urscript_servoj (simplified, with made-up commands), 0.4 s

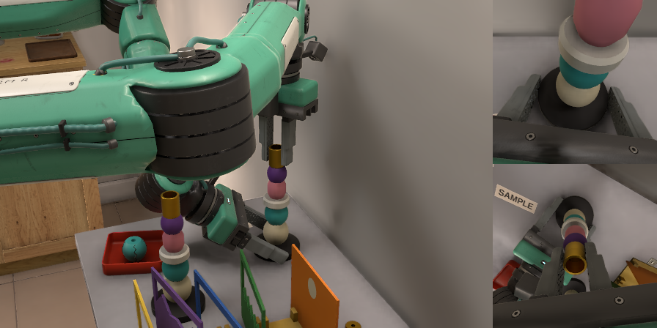R joints 96 22 -93 84 -85 90 -158, 641 -63 171, 0 -1 -100, 65 -76 0, 24. L joints 93 4 -127 99 24 -67 -61, 638 -64 15, 81 -14 -57, -18 -98 0, 76. Torso joints 489. Camera 344 -905 590, 25 86 -44, 96 -29 -2
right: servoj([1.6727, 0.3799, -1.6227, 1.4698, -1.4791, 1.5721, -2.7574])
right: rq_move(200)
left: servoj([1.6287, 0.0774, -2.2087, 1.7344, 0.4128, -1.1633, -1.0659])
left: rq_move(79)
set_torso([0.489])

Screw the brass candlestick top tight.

right: servoj([1.6988, 0.3813, -1.6595, 1.4684, -1.4470, 1.5461, -2.1097])
right: rq_move(254)
left: servoj([1.6306, 0.0779, -2.2075, 1.7355, 0.4166, -1.1632, -1.0675])
left: rq_move(101)
set_torso([0.488])
